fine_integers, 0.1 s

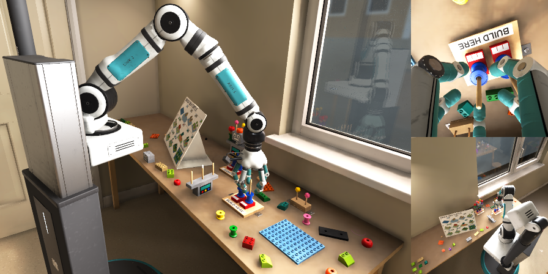R 407 -411 95, 0 0 -100, 100 6 0, 55, tips 0 -36 147, 34 -11 146, 21 29 146, -21 29 147, -34 -11 146. Base. Camera -372 -870 619, 71 62 -35, 66 -75 1
40739,-41053,9546,21576,22813,46,5519,0,-3606,14664,3367,-1092,14623,2069,2867,14615,-2075,2864,14655,-3401,-1107,14635,0,0,0

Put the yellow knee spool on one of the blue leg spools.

40162,-40833,13321,21936,22494,42,6109,0,-3823,14658,3632,-1194,14619,2277,3144,14616,-2228,3115,14651,-3679,-1213,14635,2,-25,0
